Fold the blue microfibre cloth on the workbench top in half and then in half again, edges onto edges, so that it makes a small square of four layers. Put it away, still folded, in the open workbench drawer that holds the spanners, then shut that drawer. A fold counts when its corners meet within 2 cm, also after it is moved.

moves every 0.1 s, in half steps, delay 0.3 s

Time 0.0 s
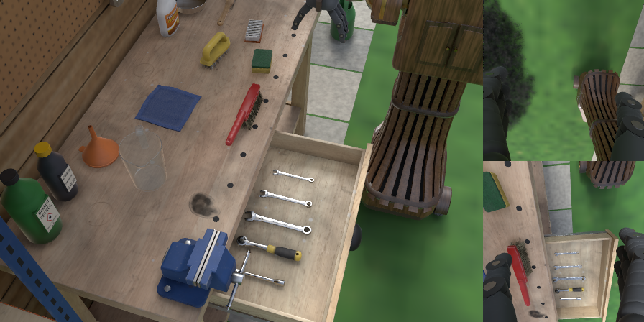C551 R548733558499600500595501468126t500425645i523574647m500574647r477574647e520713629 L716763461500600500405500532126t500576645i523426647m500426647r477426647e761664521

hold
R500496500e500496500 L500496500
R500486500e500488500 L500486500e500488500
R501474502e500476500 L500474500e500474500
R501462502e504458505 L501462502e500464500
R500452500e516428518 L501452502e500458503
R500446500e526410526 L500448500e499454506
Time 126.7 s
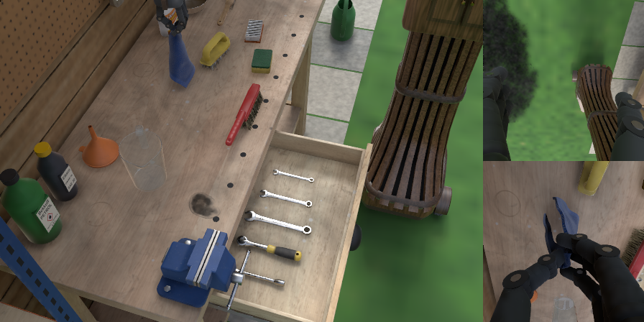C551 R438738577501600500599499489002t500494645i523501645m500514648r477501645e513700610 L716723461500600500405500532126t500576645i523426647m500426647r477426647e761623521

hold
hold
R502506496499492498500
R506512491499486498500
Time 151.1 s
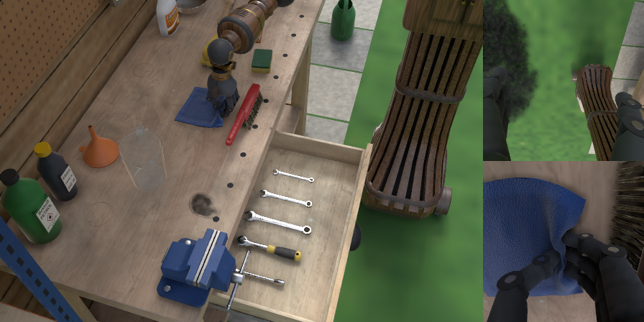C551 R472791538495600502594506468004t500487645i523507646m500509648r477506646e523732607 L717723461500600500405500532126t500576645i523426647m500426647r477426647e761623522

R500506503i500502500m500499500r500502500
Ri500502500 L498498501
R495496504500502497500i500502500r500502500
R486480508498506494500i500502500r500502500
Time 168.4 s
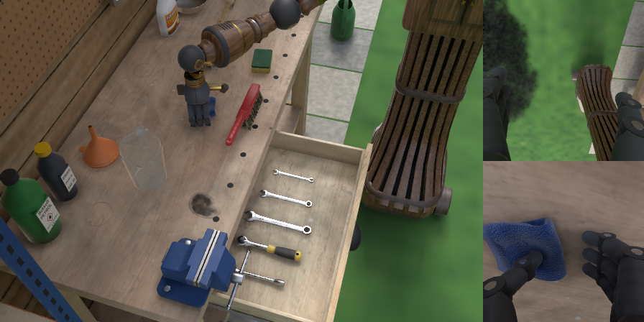C551 R455787528500600502504502400049t500465645i523531647m500531647r477531646e524732577 L716723461500600500405500532126t500576645i523426647m500426647r477426647e761623521

hold
hold
hold
R501486502t500492500i500509500m500509500r500509500
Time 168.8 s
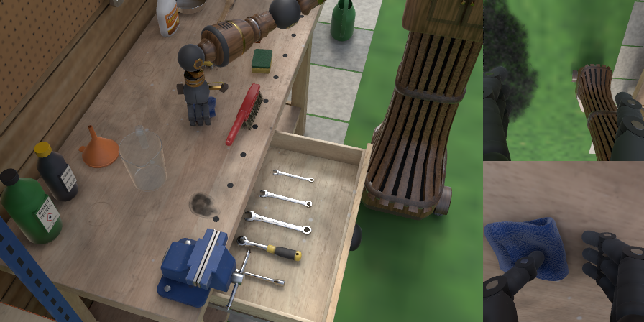C551 R454787528500600502504502400047t500467645i523531647m500531647r477531646e524732578 L716723461500600500405500532126t500576645i523426647m500426647r477426647e761623521

R500472503t500487500i500514500m500513500r500513500
R496466508t500488500i500512500
R489464515498500501500 L502498503
R476470528
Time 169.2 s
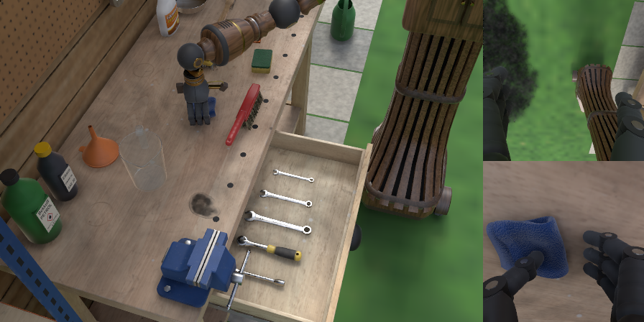C551 R454786528500600502504502400049t500466645i523532647m500533647r477532646e523731578 L716723460500600500405500532126t500576645i523426647m500426647r477426647e760623521

R465476540497500500500
R465482540 L496500498
R468482538
R477486529
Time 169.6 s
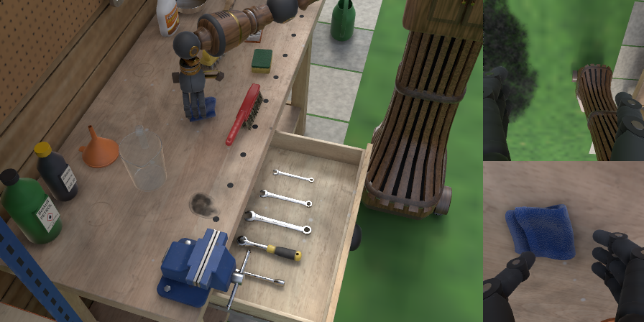C551 R451778533500600501504501400071t500455645i523543647m500544647r477544646e521728580 L717723461500600500405500532126t500576645i523426647m500426647r477426647e761623522

R484488522498500501500
R493492510
R497498502
hold
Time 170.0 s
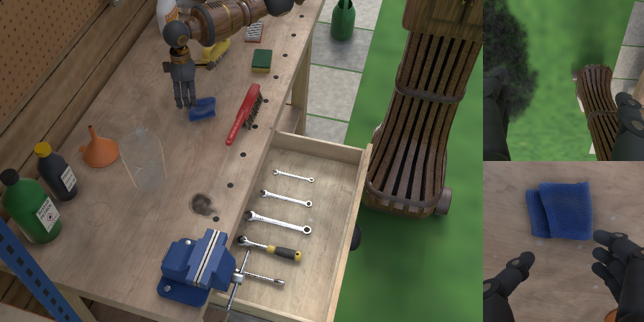C551 R445775540500600500504500400072t500455645i523544647m500544647r477544646e519724582 L716723461500600500405500532126t500576645i523426647m500426647r477426647e760623521

hold
R503498500t500504500i500496500m500496500r500496500
R504498499t500512500i500488500m500488500r500488500
R507498500t500512500r500488500
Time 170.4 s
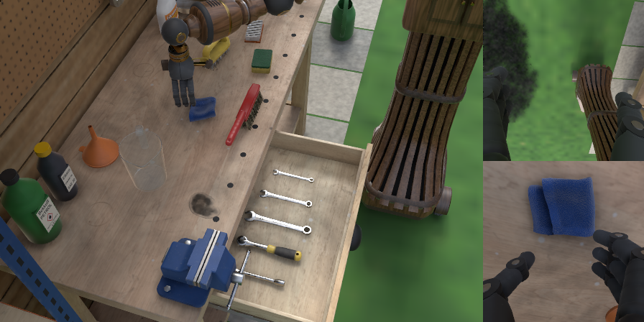C551 R444775541500600500504500400072t500455645i523544647m500544647r477544646e519723583 L716723461500600500405500532126t500576645i523426647m500426647r477426647e761623521

R509498499t500512500i500488500m500488500r500488500 L501498502
R510500497t500512500i500488500m500488500r500488500 L503498500
R513500493t500512500i500488500m500488500r500488500 L502500499
R513500493t500512500i500488500m500488500r500488500
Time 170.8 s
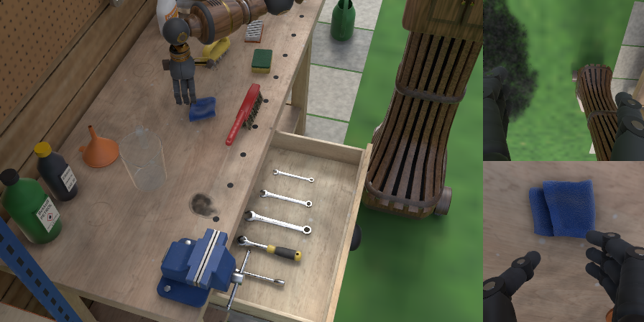C551 R445774541500600500504500400053t500463645i523534647m500534647r477534646e519723584 L716723461500600500405500532126t500576645i523426647m500426647r477426647e761623521

R514502495t500512500i500493500m500489500r500490500
R521512495t500508498i500496499m500496499r500496499
R528526494t500503500i500497500m500497500r500497500
R531530495t500505498i500496499m500497499r500497499
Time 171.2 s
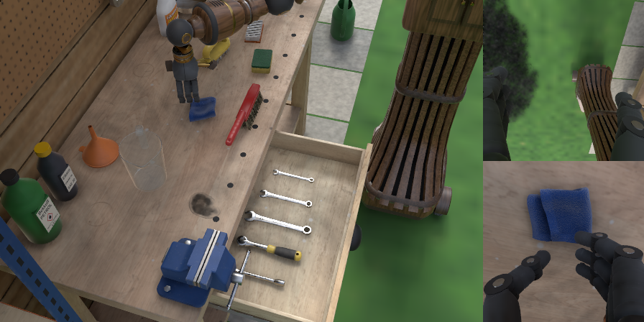C551 R447775540500600500504500400027t500476645i523521647m500521647r477521647e519725586 L716723460500600500405500532126t500576645i523426647m500426647r477426647e761623521

R525530497t500515494i500491497m500491497r500491497
R514530499t500503499i500498499m500498499r500499499
R509528499t500511496i500494498m500494498r500494498
R504520495t500497502i500501501m500501501r500502501 L501498502
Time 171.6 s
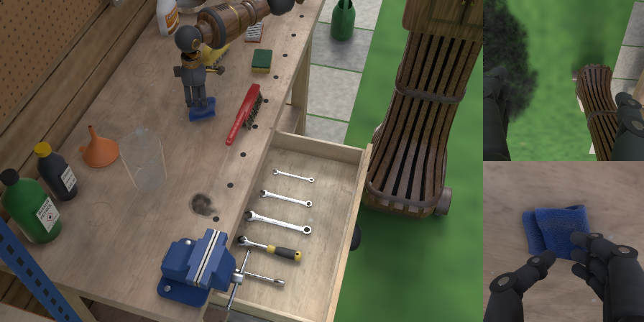C551 R453780538499600500505500400016t500482644i523516646m500516646r477516646e520729591 L716723461500600500405500532126t500576645i523426647m500426647r477426647e761623521

R502514489t500506499i500497500m500497500r500497500
R500508480t500492504i500504502m500504502r500504502 L498500497
R500502473t500493503r500503502
R500498473
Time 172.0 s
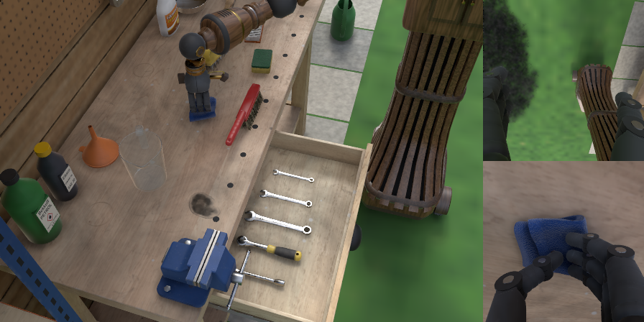C551 R455785537500600500505500400003t500491641i523512645m500511645r477512644e521731591 L717723461500600500405500532126t500576645i523426647m500426647r477426647e761623522

R501498474
R501498484
hold
L498500501
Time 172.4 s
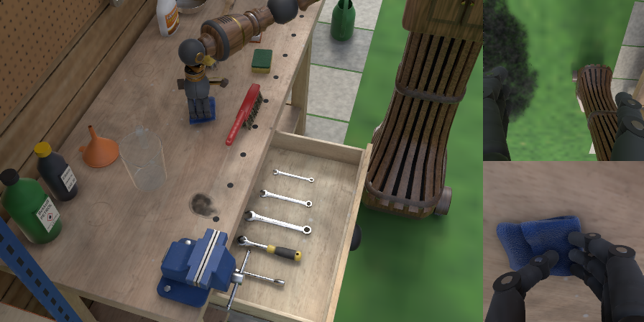C551 R455786532500600500504500400013t500484645i523515646m500514646r477515647e523732585 L716723460500600500405500532126t500576645i523426647m500426647r477426647e760623521

R502500503
R502498499
R501498494
hold
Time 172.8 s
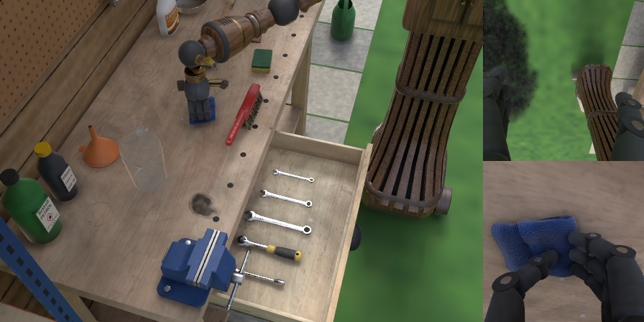C551 R455786531500600500504500400014t500483645i523515646m500515646r477515647e523732583 L716723460500600500405500532126t500576645i523426647m500426647r477426647e760623521

hold
R500500500
hold
R500500500
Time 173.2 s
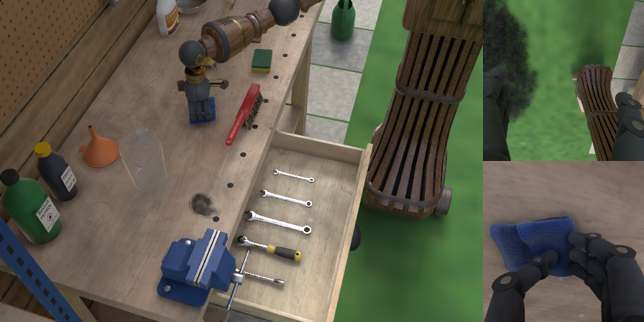C551 R455786530500600500505500400014t500483645i523515646m500515646r477515647e523732582 L716723460500600500405500532126t500576645i523426647m500426647r477426647e761623521

R502500489497500500500
R502502476
R502502469496500501500
R503502466494500499500
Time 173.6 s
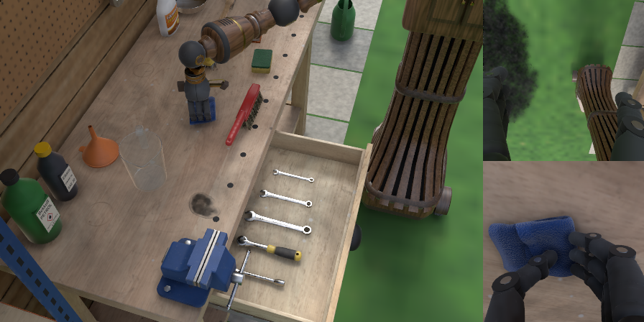C551 R455786529500600500505500400014t500483645i523515646m500515646r477515647e523732582 L716723461500600500405500532126t500576645i523426647m500426647r477426647e761623521

R501500467493500500500 L501498502
R503498466493500500500
R503500466493500500500
R499496468493500500500 L499500498
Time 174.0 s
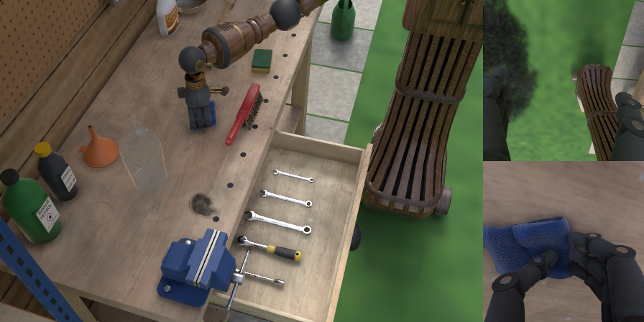C551 R455787522500600496505496400014t500483645i523515646m500515646r477515647e524732576 L716723461500600500405500532126t500576645i523426647m500426647r477426647e761623522

R500484473494500499500
R502466479494500499500
R501454492
R500450507500500500500
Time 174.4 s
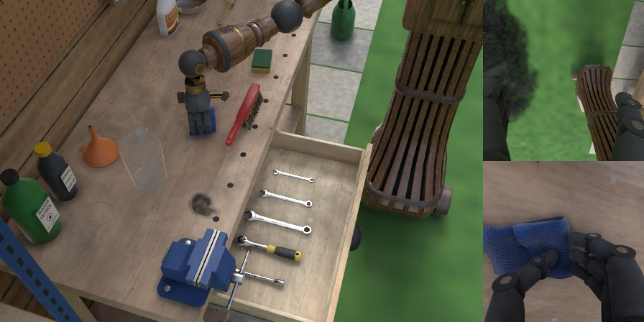C551 R455786515500600491505491401014t500483645i523515646m500515646r477515647e525731571 L716723460500600500405500532126t500576645i523426647m500426647r477426647e760623521

R500460534506500501500
R502474560510500500500
R500482569513500501500
R500484564512500499500
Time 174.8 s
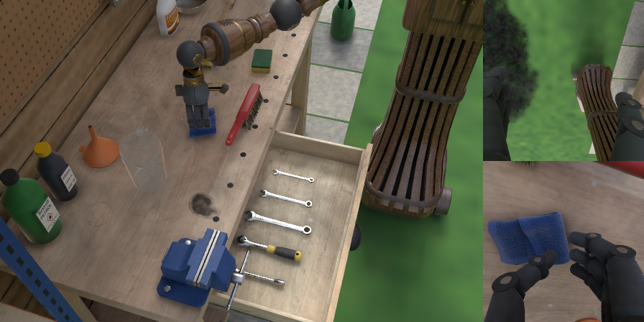C551 R456777514500599490505490401014t500483645i523515646m500515646r477515647e524728571 L716723461500600500405500532126t500576645i523426647m500426647r477426647e761623521

R502486550507500500500 L500498503
R502490533506500501500
R502496513 L502502499
R501498502502500499500 L502500499
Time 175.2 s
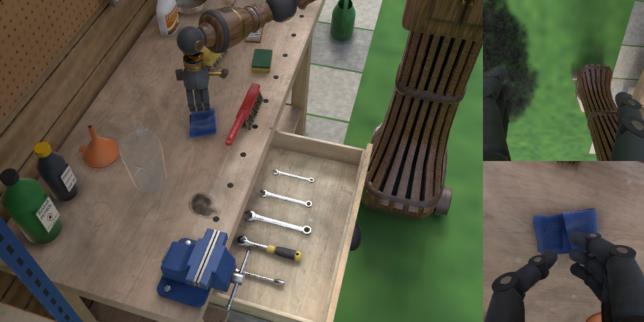C551 R456773529500600498504498400014t500483645i523515646m500515646r477515647e521729583 L716723461500600500405500532126t500576645i523426647m500426647r477426647e761623521

hold
hold
R496516515
R494532529
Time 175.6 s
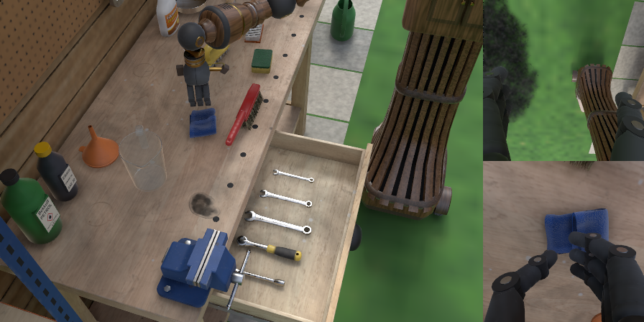C551 R456772531500600500505500400014t500483645i523515646m500515646r477515647e520728587 L716723461500600500405500532126t500576645i523426647m500426647r477426647e761623521

R493538535
R493538535 L500500500
R496536528 L500500500
R497530517
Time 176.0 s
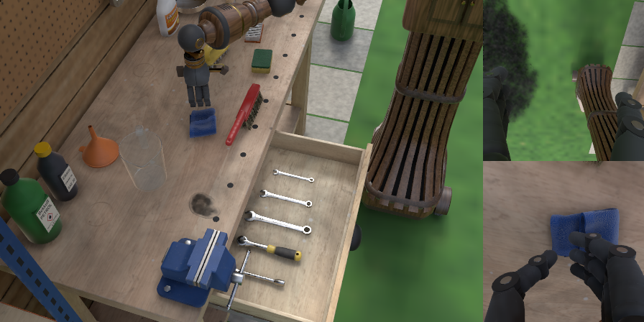C551 R455777535500600500505500400014t500483645i523515646m500515646r477515647e520729589 L716723461500600500405500532126t500576645i523426647m500426647r477426647e761623521

R497528507
R501528504 L501500502
R502528503
R501526504
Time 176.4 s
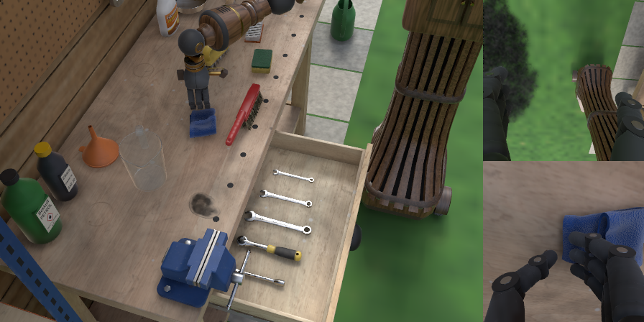C551 R454784539500600500505500400014t500483645i523515646m500515646r477515647e521730594 L716723461500600500405500532126t500576645i523426647m500426647r477426647e761623521

R498516514
R497504530
R497500547
R498500558i500499500
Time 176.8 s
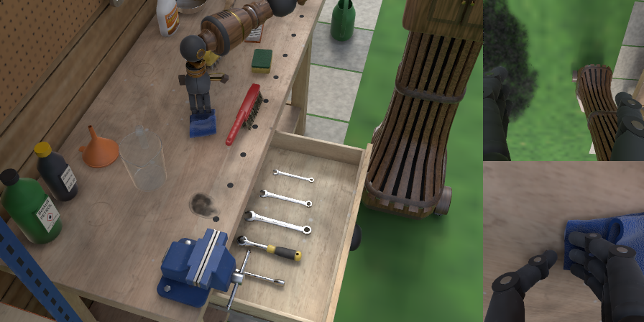C551 R455790540500600500505500400014t500483645i523515646m500515646r477515647e522732594 L716723461500600500405500532126t500576645i523426647m500426647r477426647e760623521

R498502558
R497502554 L501498502
R498500548
R497500547500502500500
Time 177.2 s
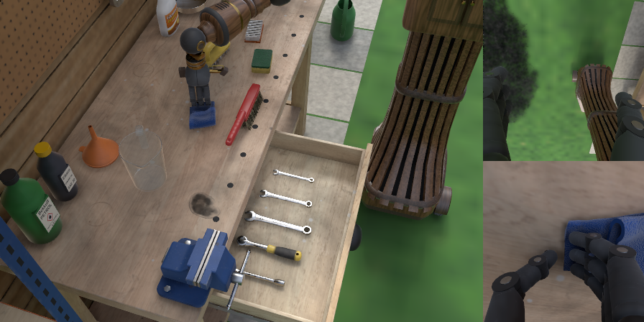C551 R454790551499600500505500400014t500483645i523516646m500515647r477515647e520728604 L716723461500600500405500532126t500576645i523426647m500426647r477426647e760623521

R496500542m500501500
R497498537
R499482526
R498464511
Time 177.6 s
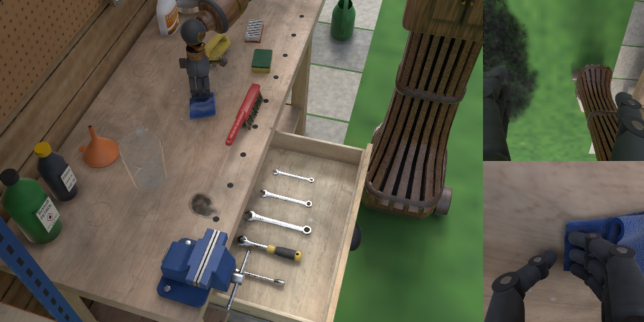C551 R453790561499600500504500400014t500483645i523515646m500515647r477515647e519719615 L716723460500600500405500532126t500576645i523426647m500426647r477426647e761623521

R499454496502500499500
R502456486504500499500
R502472479504500499500m500499500
R501490474506500501500
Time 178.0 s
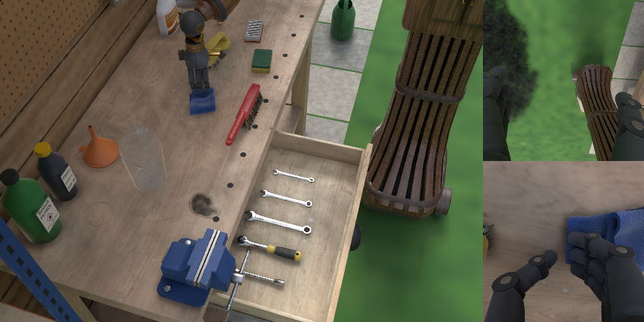C551 R453785565500600500505500400015t500483645i523515646m500516647r477515647e516708619 L716723461500600500405500532126t500576645i523426647m500426647r477426647e760623521

R502498472507500500500
R503498470507500500500
R504498468508498501500
R503496460511498502500
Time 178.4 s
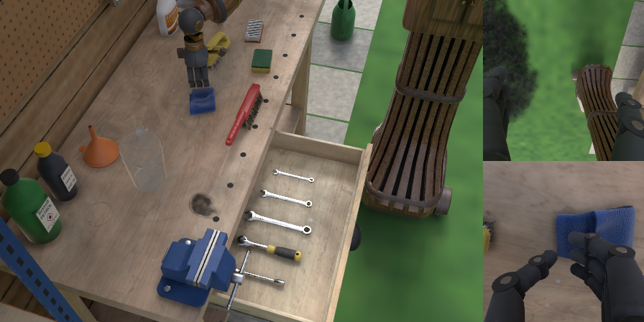C551 R453780560500600504504504400015t500483645i523515646m500515647r477515647e517712616 L716723461500600500405500532126t500576645i523426647m500426647r477426647e760623521

R503494453511500502500
R503496456510500500500
R502498469507500500500
R502498486
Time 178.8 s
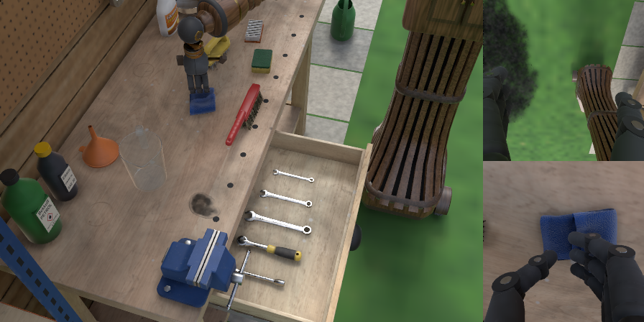C551 R454779553499599511505511401014t500483645i523515646m500515647r477515647e518724605 L716723461500600500405500532126t500576645i523426647m500426647r477426647e760623521

R500498497501500502500
hold
hold
R500514503497500500500t500494500i500506500m500506500r500506500
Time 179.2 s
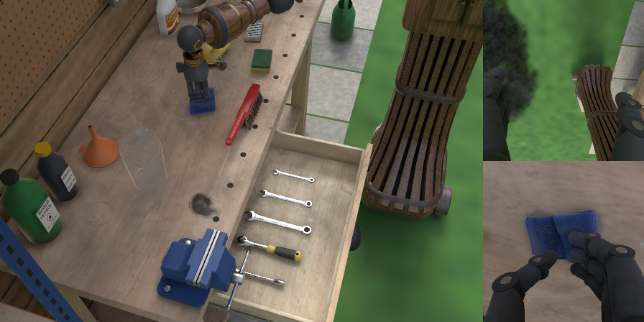C551 R454779547500599515504515401014t500483645i523515646m500515647r477515647e520729593 L716723460500600500405500532126t500576645i523426647m500426647r477426647e760623521

R500528503494500499500t500491500i500509500m500509500r500509500
R501530502
R500524497497500500500
R501516487
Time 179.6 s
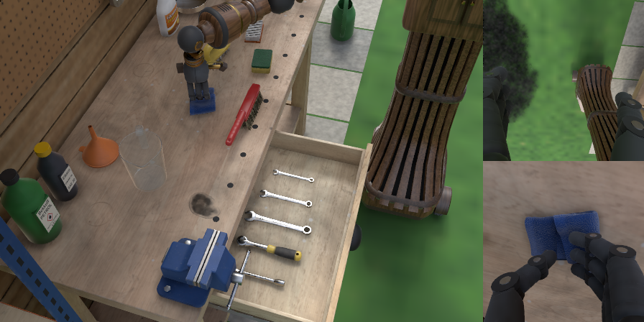C551 R454781548499599514504514401018t500481645i523517646m500517647r477517647e520729594 L716723461500600500405500532126t500576645i523426647m500426647r477426647e760623521

R502508476498500501500
R503504470i500501500 L502500499
R502500472497500500500
R503502470
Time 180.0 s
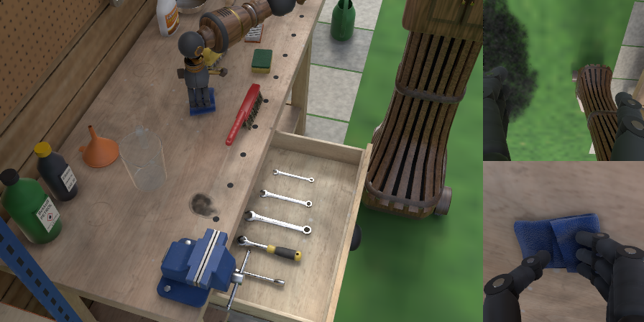C551 R454786546500599512504512401032t500474645i523523646m500524647r477524647e521731593 L716723461500600500405500532126t500576645i523426647m500426647r477426647e760623521

R502502472498500501500
R501504470498500501500
R501506470496500501500
R503506470
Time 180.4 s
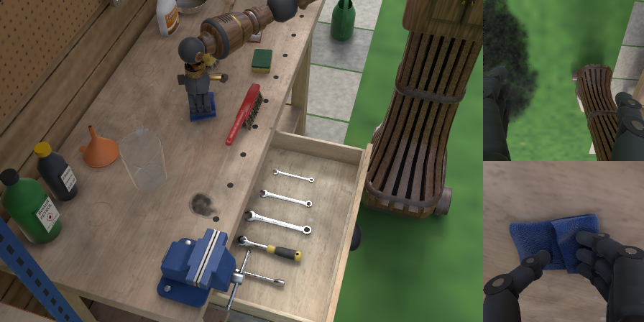C551 R455786539500599510504510401032t500474645i523524646m500524647r477524647e522732587 L716723461500600500405500532126t500576645i523426647m500426647r477426647e761623521

R503502473m500501500r500501500
R502488479497500500500
R501472487
R498454494496500501500
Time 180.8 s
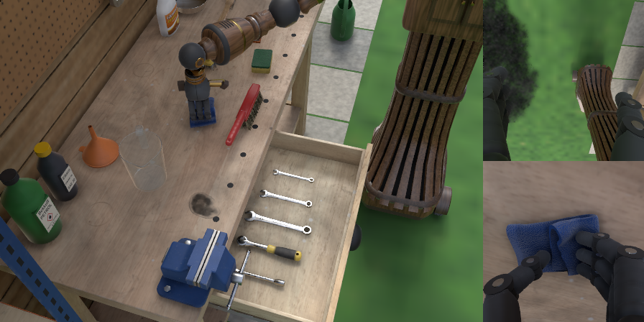C551 R455787534500600508504508400032t500474645i523524646m500523646r477523647e523732581 L716723461500600500405500532126t500576645i523426647m500426647r477426647e761623521

R500446503493500500500
R499454526492500499500
R496468542493500500500
R497480544494500499500
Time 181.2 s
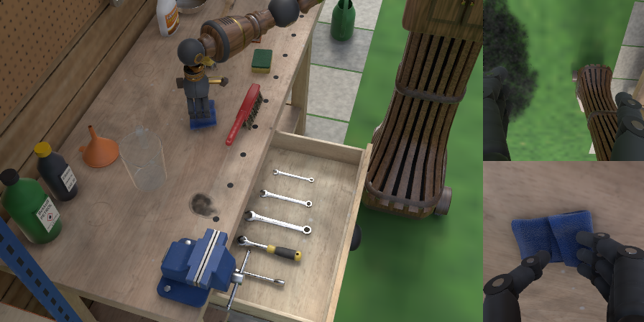C551 R455780530499600505504505400032t500474645i523524646m500524646r477524647e523731579 L716723460500600500405500532126t500576645i523426647m500426647r477426647e761623521

R499488533496500498500
R500494517
hold
hold
